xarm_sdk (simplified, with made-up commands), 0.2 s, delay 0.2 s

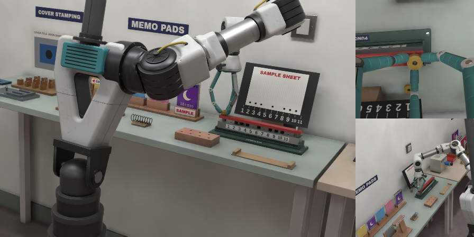R 615 -141 86, 0 0 -100, 53 85 0, 20, tips 0 -17 198, 14 9 199, -14 8 199. Base. Camera -949 -852 530, 83 48 -27, 52 -85 7
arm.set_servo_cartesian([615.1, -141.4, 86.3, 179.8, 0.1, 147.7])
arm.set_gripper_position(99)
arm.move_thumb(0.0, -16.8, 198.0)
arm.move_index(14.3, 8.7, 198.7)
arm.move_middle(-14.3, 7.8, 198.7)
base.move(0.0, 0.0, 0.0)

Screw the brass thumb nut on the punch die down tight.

arm.set_servo_cartesian([614.7, -141.3, 87.2, 179.8, 0.0, 193.8])
arm.set_gripper_position(128)
arm.move_thumb(0.0, -20.4, 198.3)
arm.move_index(17.2, 10.7, 199.0)
arm.move_middle(-16.8, 9.7, 199.0)
base.move(-0.1, -0.1, 0.0)
